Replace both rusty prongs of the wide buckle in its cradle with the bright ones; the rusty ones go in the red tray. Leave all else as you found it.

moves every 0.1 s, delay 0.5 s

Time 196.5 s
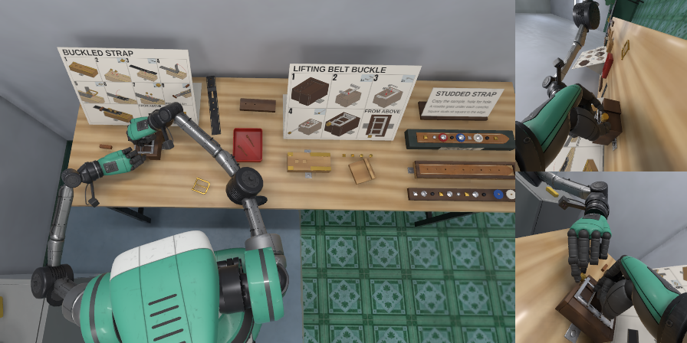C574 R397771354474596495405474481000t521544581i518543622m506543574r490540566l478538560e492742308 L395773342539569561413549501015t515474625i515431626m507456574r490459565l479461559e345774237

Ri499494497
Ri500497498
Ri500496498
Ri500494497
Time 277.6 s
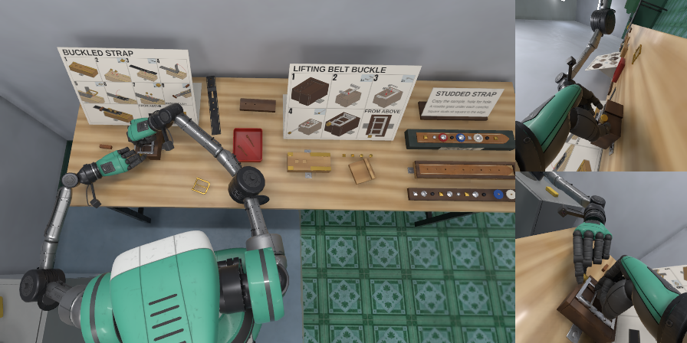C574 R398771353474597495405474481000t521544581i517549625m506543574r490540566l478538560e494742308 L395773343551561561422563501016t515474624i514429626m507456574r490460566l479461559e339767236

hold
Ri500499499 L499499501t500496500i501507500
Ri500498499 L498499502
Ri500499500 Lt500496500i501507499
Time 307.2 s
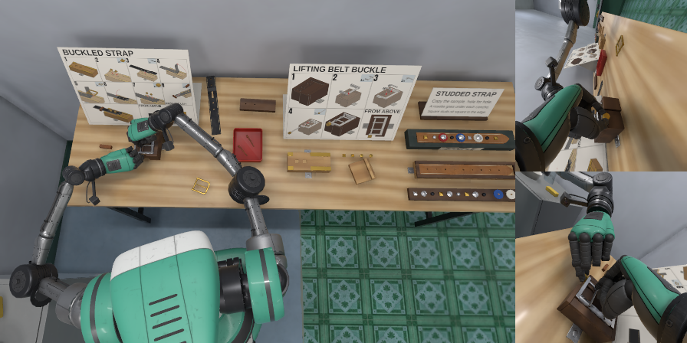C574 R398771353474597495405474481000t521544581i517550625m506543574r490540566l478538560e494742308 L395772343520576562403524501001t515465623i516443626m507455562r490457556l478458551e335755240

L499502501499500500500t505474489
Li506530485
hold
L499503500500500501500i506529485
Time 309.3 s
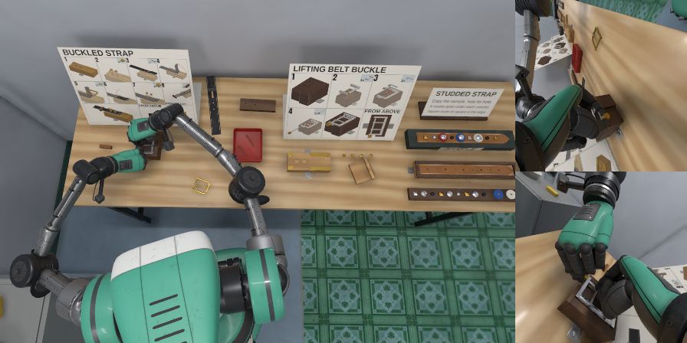C574 R398771353474597495405474481000t521544581i517551625m506543574r490540566l478538560e494742308 L396772343491578562401488501001t515465623i516443626m507455562r490457556l478458551e336751248

Ri499504501 L499504501499500507500
L500504501499499513500
Ri499504500 L499504501500499511500
Ri500502500
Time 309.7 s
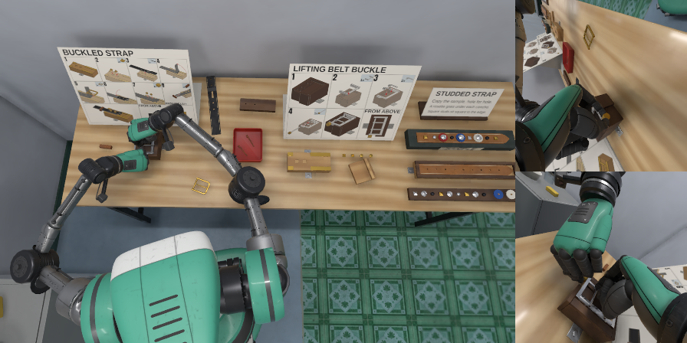C574 R398771353474597495405474481000t521544581i517551625m506543574r490540566l478538560e494742308 L397773343482576563403476501001t515465623i516443626m507455562r490457556l478458551e337750251

hold
Lt505474489i506529485
hold
Ri499504501
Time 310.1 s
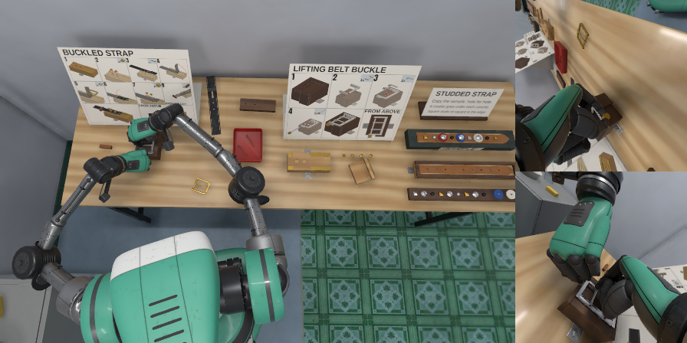C574 R398771353474597495405474481000t521544581i517551625m506543574r490540566l478538560e494742308 L397773344473573563407464501001t515465623i516443626m507455562r490457556l478458551e339749254

L497503501499500501500
L498504501499500507500
Ri499503500 L499504501499499512500
L499504501500499510500
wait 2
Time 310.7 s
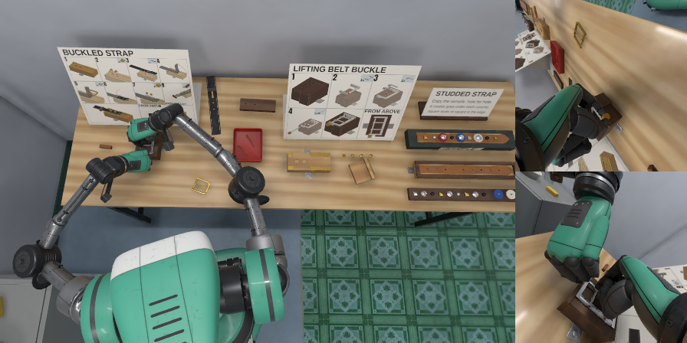C574 R398771353474597495405474481000t521544581i517550625m506543574r490540566l478538560e494742308 L397773343472573563407463502001t515465623i516443626m507455562r490457556l478458551e339749254

L497504501499500508500
L498505501499499513500
L498504501500499511500
hold
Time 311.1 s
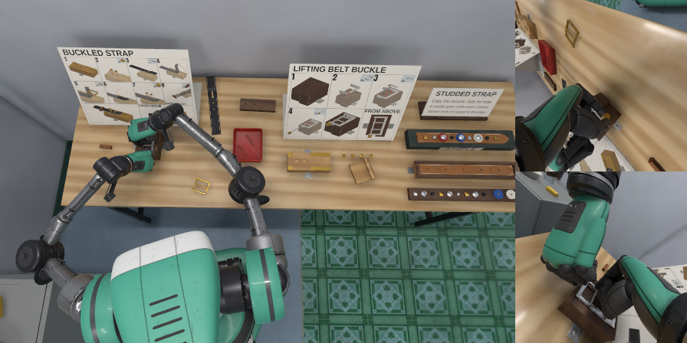C574 R398771353474597495405474481000t521544581i517550625m506543574r490540566l478538560e494742308 L397773343464569563412453501001t516466623i516443625m507455562r490457556l478458551e340749257

Lt504472488
hold
hold
Ri499504501 L496505501499499508500
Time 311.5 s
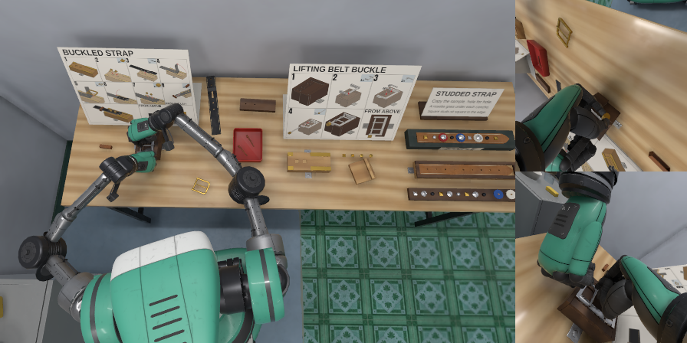C574 R398771353474597495405474481000t521544581i517550625m506543574r490540566l478538560e494742308 L398773344456565563418443501001t516466624i516444625m507455562r490457556l478458551e343748261

L497505501500499513500
L497505501500499511500
Ri499503500
hold
Ri500502500
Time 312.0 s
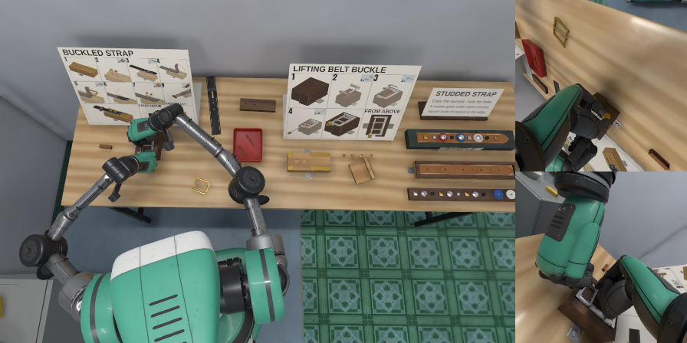C574 R398771353474597495405474481000t521544581i517550625m506543574r490540566l478538560e494742308 L398773344456564563418442501001t516466624i516444625m507455562r490457556l478458551e343748262

hold
Lt506474489i506527486
Ri499502500 L494504501499500502500
L495505501499500507500
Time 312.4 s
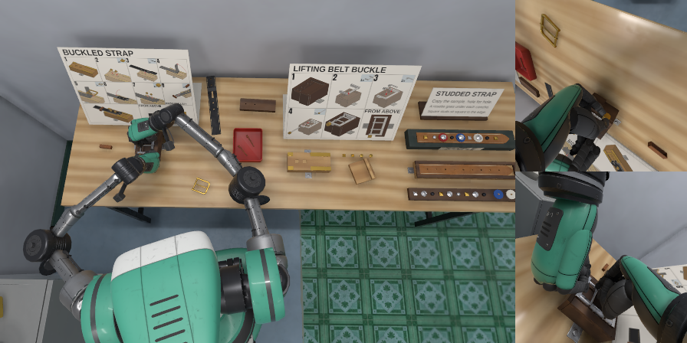C574 R398771353474597495405474481000t521544581i517551625m506543574r490540566l478538560e494742308 L398773343448558563426433501000t515465623i516444625m507455562r490457556l478458551e345748264

L496506501499499512500
L495505501500499510500
L494505501500499505500
hold
Lt505473488i506527486
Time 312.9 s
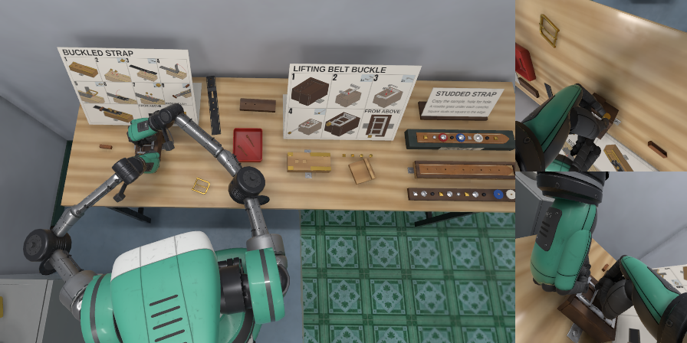C574 R398771353474597495405474481000t521544581i517550625m506543574r490540566l478538560e494742308 L398773343447556563428431501000t515465623i516444625m507455562r490457556l478458551e346748265

Ri499503500
hold
Lt503479491i504521490
Lt501493498i501508498
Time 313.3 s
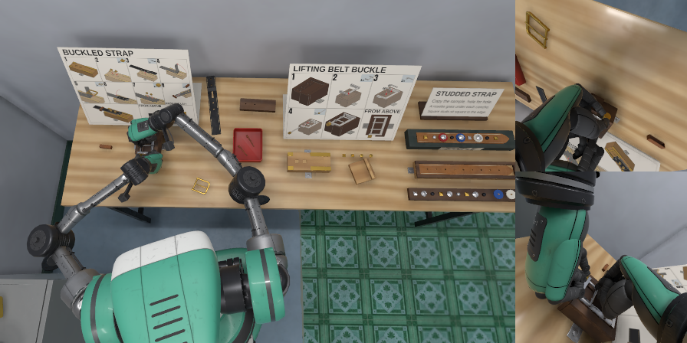C574 R398771353474597495405474481000t521544581i517550625m506543574r490540566l478538560e494742308 L398774344442551564434425500000t516465624i516445625m507455562r490457556l478458551e348747268

Lt500501500i500499500
Li500499500
Lt502501500i500500499
Ri499504501 L497501501t501501500i500500499
Ri499505501 Lt501505500i500496499m500500502r500501501l500501501
Ri499507501 Lt500508500i499492499r500501502l500500503
Lt499505500i499491499m500501507r500502506l500501504
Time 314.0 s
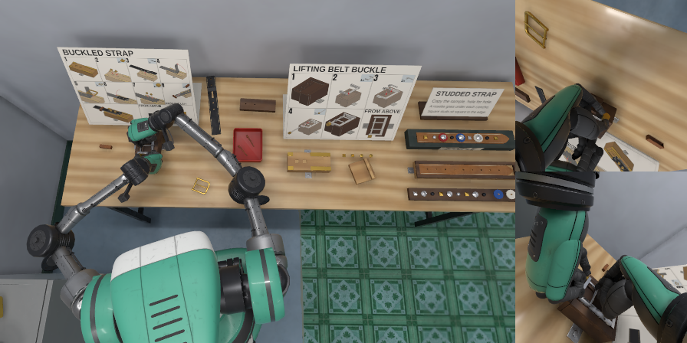C574 R398771353474597495405474481000t521544581i517549625m506543574r490540566l478538560e494742308 L397774343441551563435424500005t514468624i516441626m507455562r490457556l478458551e347747267

Li499495500m500501504r500501504l501502506
Ri499506501 L500500500499500498500i500499501m500501507r500501506
L500498499499500485500m500500505r500501505l500500502
Ri499506501 L499495498499500471500i500501501m500500505l500500502
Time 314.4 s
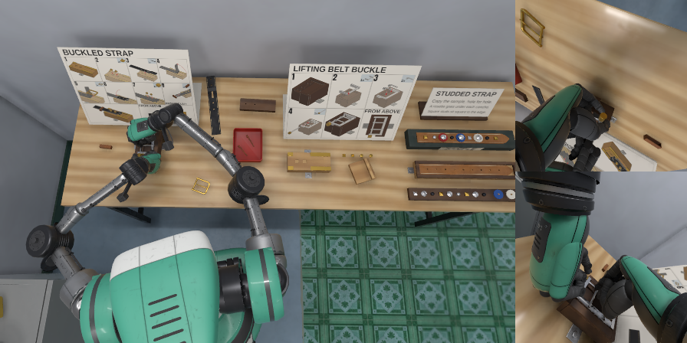C574 R398771353474597495405474481000t521544581i517549625m506543574r490540566l478538560e494741308 L397775344441551563435424500012t516473624i515436625m507455564r490458557l478458552e347747267

L496494498500500463500
L494496498500500462500l501501502
L494497498499500462500
L494498500499500462500i499498500e485503465
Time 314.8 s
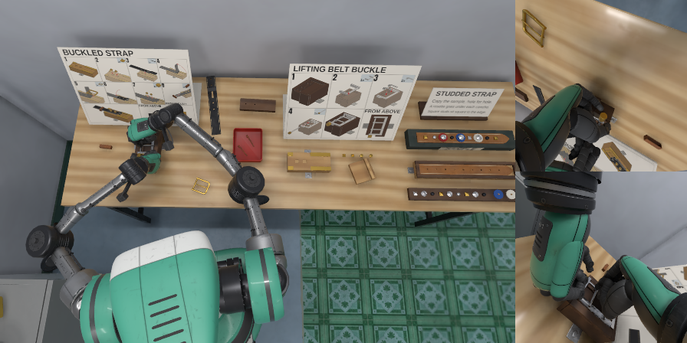C574 R398771353474597495405474481000t521544581i517550625m506543574r490540566l478538560e494741308 L397774343445556562429429501015t515475624i515432625m507457572r490459564l478460558e346748265

L494499501499500462500i500499500
L493500502500500462500
L494502503500500462500
L494503503500500464500
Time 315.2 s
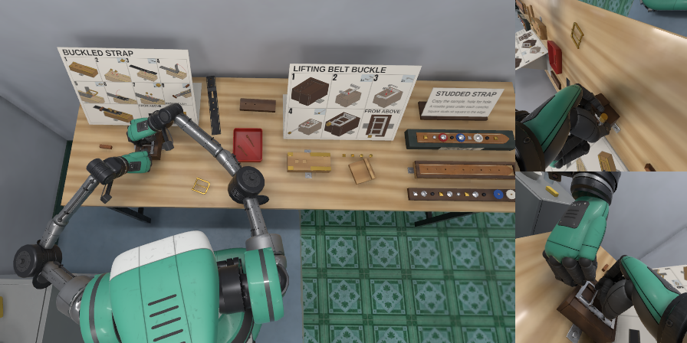C574 R398771353474597495405474481000t521544581i517550625m506543574r490540566l478538560e494741308 L396773342481576562403475501015t515475624i515433626m507457574r490460566l479461560e337750250

L496503503500500477500
L498502501500500491500
hold
hold
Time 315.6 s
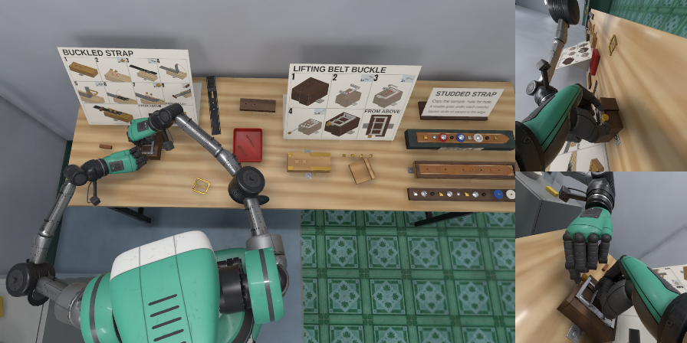C574 R398771353474597495405474481000t521544581i517550625m506543574r490540566l478538560e494742308 L395773343522576561404527501015t515475624i515433626m507457574r490460566l479461560e334754239

hold
hold
L501501500
hold
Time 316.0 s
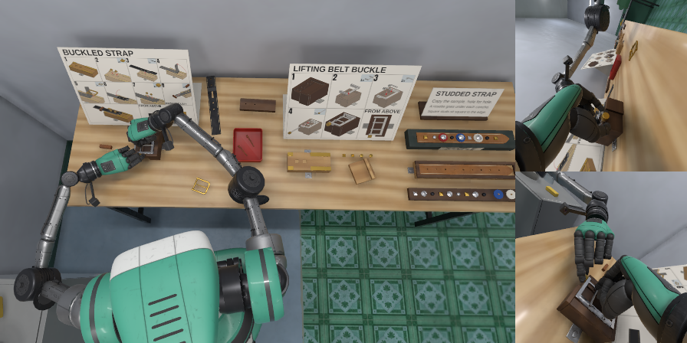C574 R398771353474597495405474481000t521544581i517550625m506543574r490540566l478538560e494742308 L395773343537569562411547501015t515475624i515433626m507457574r490460566l479461560e336759237

hold
hold
hold
L499500501
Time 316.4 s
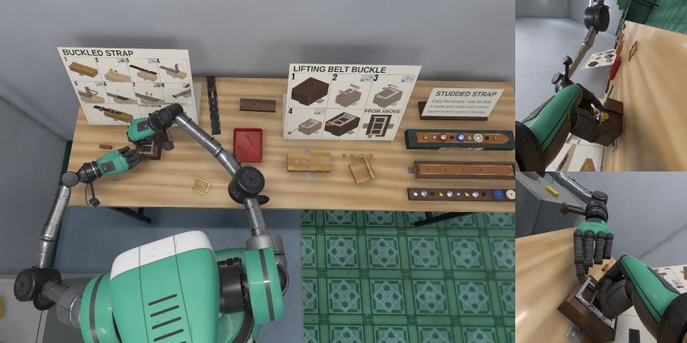C574 R398771353474597495405474481000t521544581i517550625m506543574r490540566l478538560e494742308 L395773343537569562411546501015t515475624i515433626m507457574r490460566l479461560e336759237

hold
L500499501
hold
hold
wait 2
